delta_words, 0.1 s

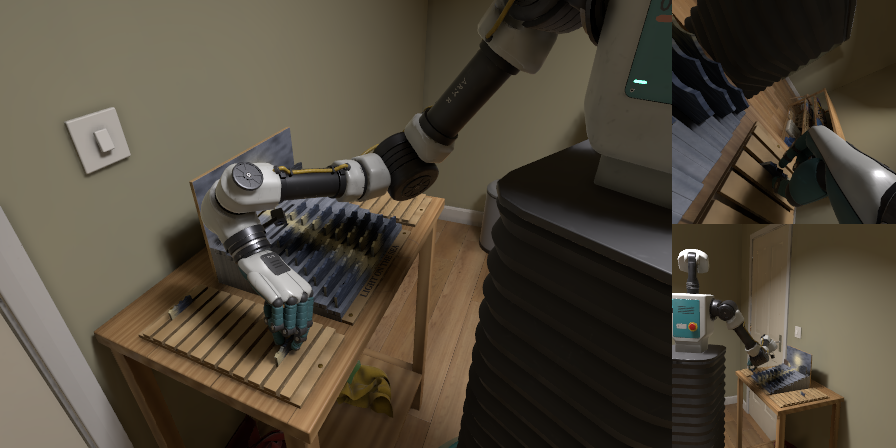R -101 468 442, -8 93 -35, 87 -11 -49, 5, tips 15 32 124, 15 62 126, 7 43 74, -10 40 66, -22 39 59. Base. Camera 1354, -3 52 86, 100 6 0

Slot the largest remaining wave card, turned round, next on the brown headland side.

R away 1 tipaway 1 open 1t500500500i500500500m500500500r500500500l500500500 B500500500
